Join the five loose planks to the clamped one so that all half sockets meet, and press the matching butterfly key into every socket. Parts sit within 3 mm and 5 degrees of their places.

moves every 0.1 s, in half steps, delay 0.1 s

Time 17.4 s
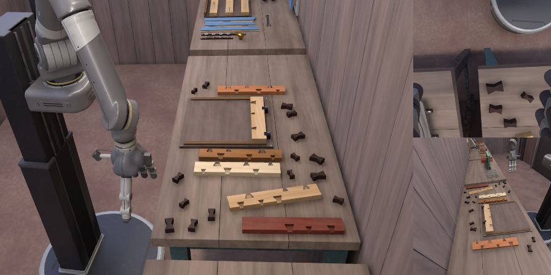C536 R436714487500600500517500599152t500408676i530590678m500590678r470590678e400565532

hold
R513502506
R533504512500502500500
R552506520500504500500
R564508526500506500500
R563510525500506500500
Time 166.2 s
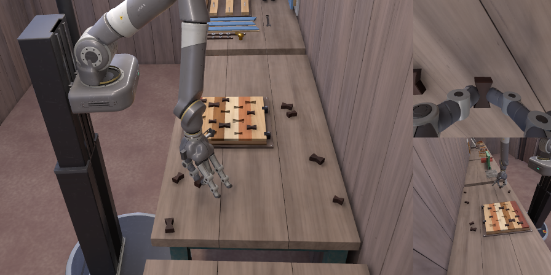C536 R483745541506600494570492429007t500485676i530603673m500515678r470600674e480582577

R515500625503542499500r500496502
R518500625503542499500
R517500626502544501500
R519498628502544501500r500498501
R520498626500542500500
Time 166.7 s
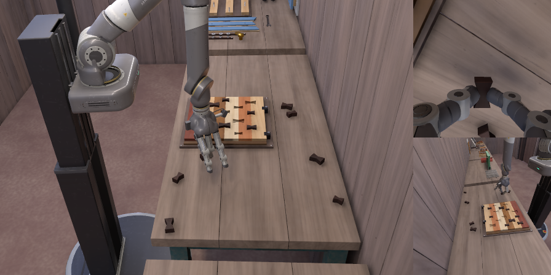C536 R488744576503600492535492407007t500485676i530603673m500515678r470597676e476578593

R518498625500542500500
R516498624503542499500e493502539
R515498615503538499500e495506540
R513500593502530501500e500508526
R511500567502522501500e502508511
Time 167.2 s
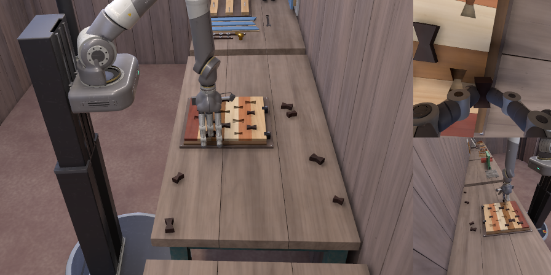C536 R492744608500600492499492400007t500485676i530603673m500515678r470596676e474578603

R504500534503512499500e504504501
Re502500497
R501500498
R501500498500500500500
hold
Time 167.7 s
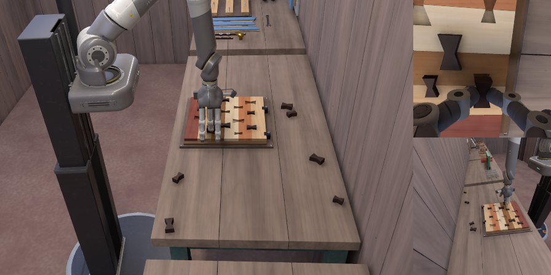C536 R493744612499600492493492401007t500485676i530603673m500515678r470596676e474579603

hold
R500504500
R500510500
R499512502
R500510500
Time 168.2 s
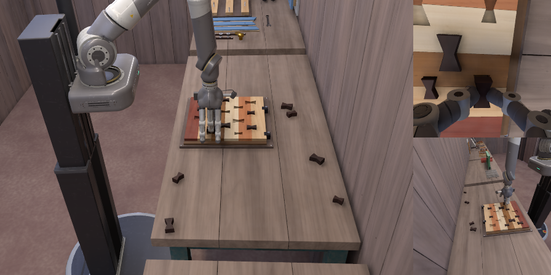C536 R493746613499600492494492401007t500485676i530603673m500515678r470596676e475580605

R498508499
R500508500
hold
R500502500
hold
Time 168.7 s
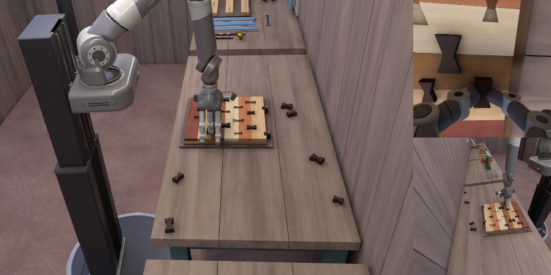C536 R493747613499600492493492401007t500485676i530603673m500515678r470596676e476582606

hold
Rt500504498i500503498m500493497
Rt500501500i500501500m500499500
Rt500498500m500501500
Rt500497500m500502500
Rt500495500m500503500
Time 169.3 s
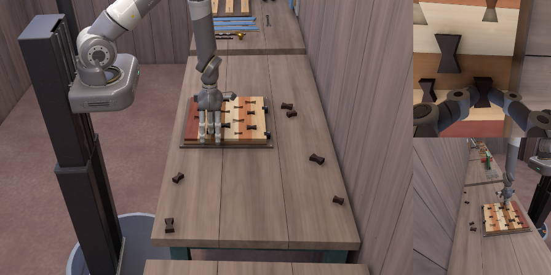C536 R493747612499600492493492401010t500484676i530603673m500518678r470596676e476582606

Rt500492500i500506496m500505499r500508496
Rt500491500i500513491r500517490
Rt500491501i500516488m500502500r500517490
Rt500493501i500512491r500516489
Rt500494501i500510492r500514489
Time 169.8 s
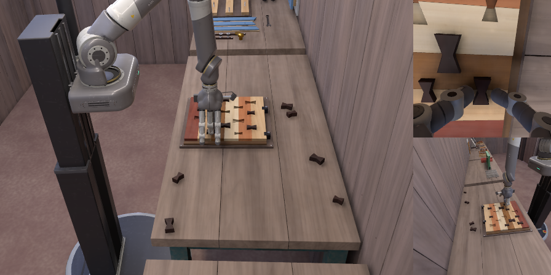C536 R493747612499600492494492401022t500476675i530618663m500522678r470613666e476582606

R500496500i500506495r500511491
R499486497i500504496
R499480490t500501500r500504497
R499478483t500503500i500503497
R499484476t500504500i500503497
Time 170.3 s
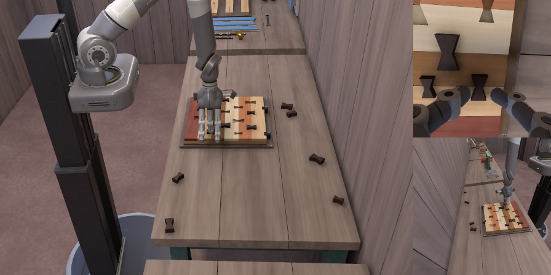C536 R493743610500600492494492401025t500473676i530620661m500522678r470625657e474578602

R497494472i500503497
R498504477i500503497
R499510490i500503497
R501512498i500503497
R500510500i500506494
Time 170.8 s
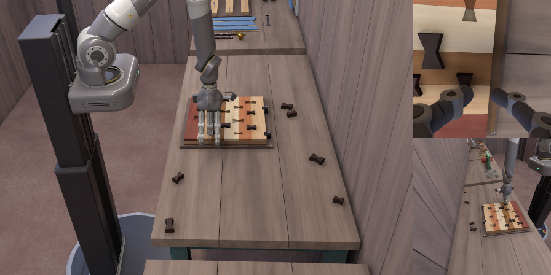C536 R493744606499600492493492400022t500476676i530618663m500522678r470625657e475579600

R500506500i500507494
R498504499
Ri500503497
Ri500503497
hold
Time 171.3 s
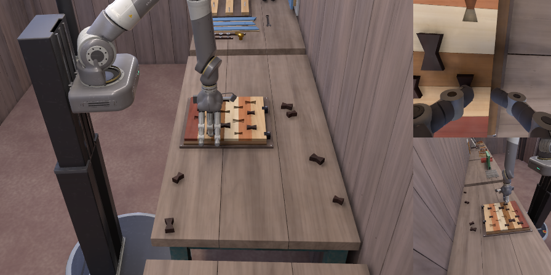C536 R493745606500600493493493400021t500477676i530621661m500522678r470625657e475579600

R496500488497504501500t500496500i500505496m500503500
R491494470497510501500
R483492443500520500500t500496500m500502500
R474496413500532500500t500499500i500501499
R466502391500538500500
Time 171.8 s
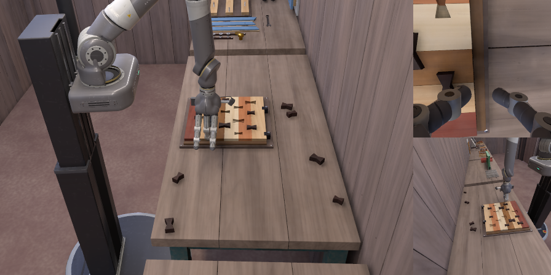C536 R489744594498600492478492403028t500473676i530625657m500524678r470625657e475577595

R465504386500540500500
R465504383500542500500
R464504380500542500500
R463504382500542500500
R465504383500540500500
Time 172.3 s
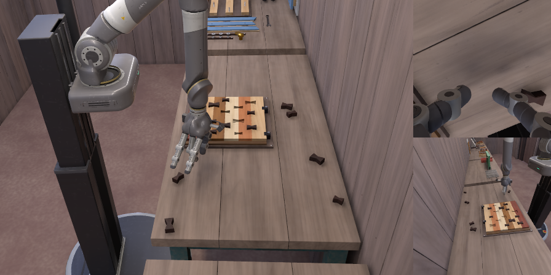C536 R478745562496600494442493419027t500473676i530625657m500524678r470625657e476578573

R464504385499540502500
R464504385497540501500
R467504387498540499500
R468504392500538500500
R467504394499538502500e443508398
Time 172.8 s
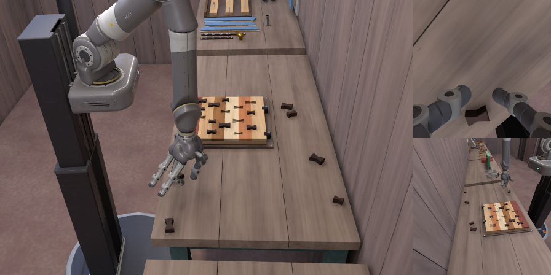C536 R468746531494600496416493446027t500473676i530625657m500524678r470625657e466579542

R466504391500538500500e440508410
R467502394500538500500e433510413
R467502394500538500500
R469504395498536499500
R474504413498530499500e438516442
